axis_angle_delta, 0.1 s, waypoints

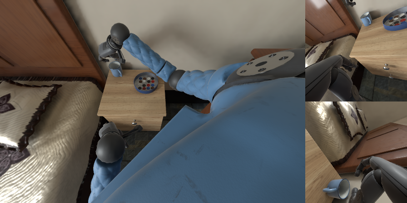R 698 -243 194, 33 -34 -88, 71 71 -1, 16, tips 17 23 107, 26 69 109, 6 44 75, -13 40 67. L 366 -12 96, -10 0 -100, -100 0 10, 96, tips 17 13 122, 29 -106 123, 6 -107 125, -18 -107 121. Camera 181 -48 604, 35 -35 -87, -70 -71 0

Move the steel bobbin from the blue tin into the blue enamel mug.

done
